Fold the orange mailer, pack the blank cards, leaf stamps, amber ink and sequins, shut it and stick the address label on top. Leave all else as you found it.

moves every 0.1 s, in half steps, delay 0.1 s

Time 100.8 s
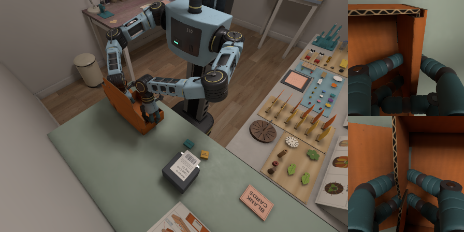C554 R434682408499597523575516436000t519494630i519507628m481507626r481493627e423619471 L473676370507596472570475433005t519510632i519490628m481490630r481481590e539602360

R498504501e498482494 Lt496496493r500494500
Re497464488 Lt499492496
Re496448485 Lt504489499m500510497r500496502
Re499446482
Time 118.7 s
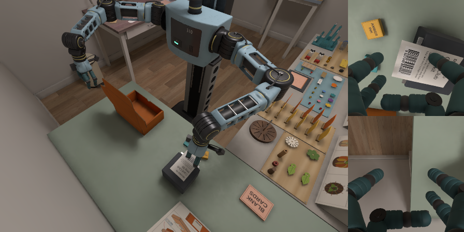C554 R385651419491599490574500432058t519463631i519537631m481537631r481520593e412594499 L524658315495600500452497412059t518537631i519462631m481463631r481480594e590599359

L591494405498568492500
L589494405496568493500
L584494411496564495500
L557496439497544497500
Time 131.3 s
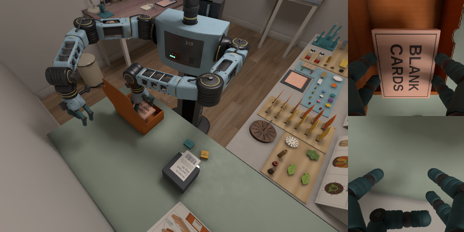C554 R396652360494599488589500454058t519463631i519537631m481537631r481520593e401594443 L461664382500600500567500574074t518545631i519455631m481455631r481545631e532602354

L504586501
L505562503
L503532503
hold
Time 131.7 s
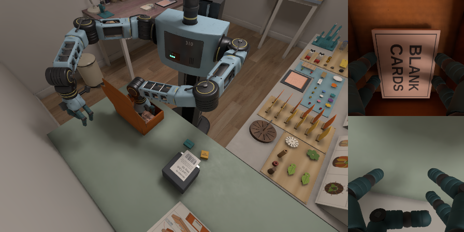C554 R396652360494599488589500454058t519463631i519537631m481537631r481520593e401594444 L461680382501600500567499574074t518545631i519455631m481455631r481545631e531609355

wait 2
L502500499
Lt500492500i500512500m500512500r500488500
Lt500497500i500504500m500504500r500496500
Lt500501500i500499500m500499500r500501500
Lt500503500i500497500m500497500r500503500
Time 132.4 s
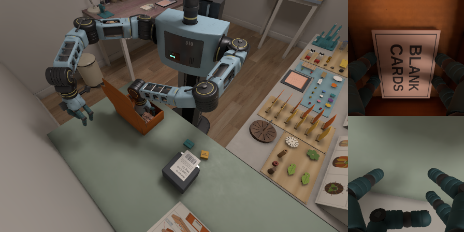C554 R396652360494599488589500454058t519463631i519537631m481537631r481520593e401594443 L461682382500600500567500574077t518546631i519453631m481454631r481546631e531610355

Lt500505500i500495500m500495500r500505500
Lt500508500i500492500m500492500r500508500
Li500494500m500494500r500506500
Lt500504500
R503492503 Lt500501500r500501500
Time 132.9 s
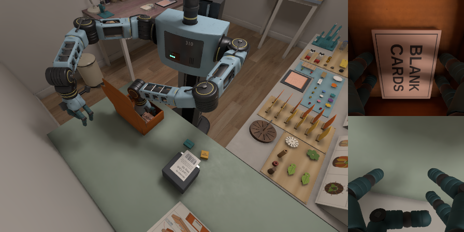C554 R396652360494599488589500454058t519463631i519537631m481537631r481520593e401594443 L461682382500600500567500574091t518554631i519447631m481447631r481553631e531610355

R507460510
R512426519 L502492501
R518400526 L502454501
R519392528e501460516 L504412501
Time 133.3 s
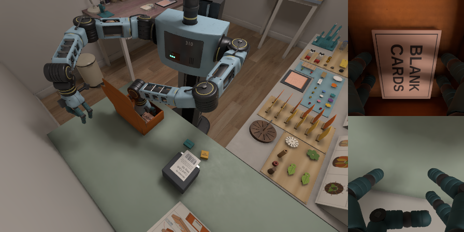C554 R396646361494599488589500454058t519463631i519537631m481537631r481520593e401592445 L461682382500600500567500574093t518555631i519446631m481446631r481554631e531610355

R519390528e503458516 L506382500
R519390528 L516378499
R517392528 L547402490
R517392528 L582430482
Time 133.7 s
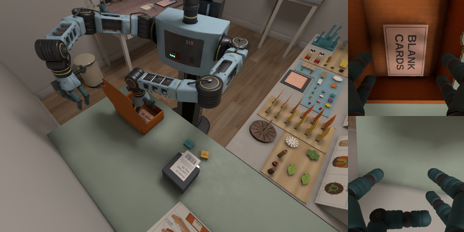C554 R399627366493599487589500454058t519463631i519537631m481537631r481520593e401585449 L462665382500600500567500574093t518555631i519446631m481446631r481554631e533601353

R519392528 L611456474
R518396526 L623470472
R514428519 L628476473
R507464510 L620478475
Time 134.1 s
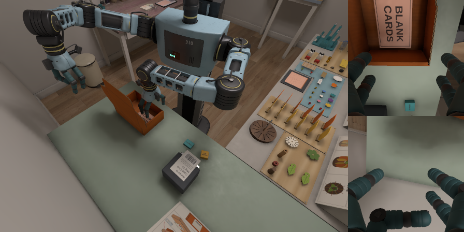C554 R401609371494599487589500454058t519463631i519537631m481537631r481520593e402579450 L478655378499600500567501574093t518555631i519446631m481446631r481554631e549596346

R503490503 L585484483
hold
hold
hold
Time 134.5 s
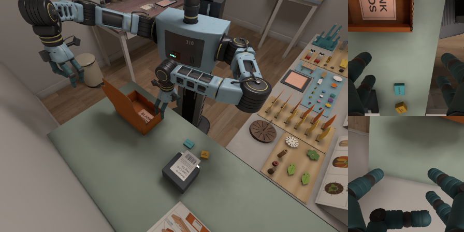C554 R402604372494599488589500454058t519463631i519537631m481537631r481520593e403578450 L494651374499600500567501574093t518555631i519446631m481446631r481554631e564595343

hold
hold
hold
R504498501 L504500501
R506498500
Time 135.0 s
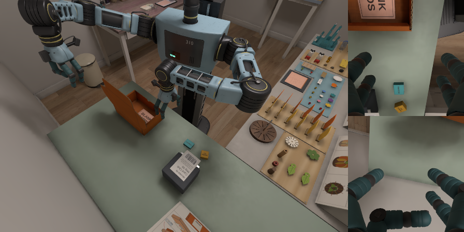C554 R402604372494599488589500454058t519463631i519537631m481537631r481520593e403578450 L494652374500600500567500574093t518555631i519446631m481446631r481554631e564595343

L504500501
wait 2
R502498501
hold
B499504500
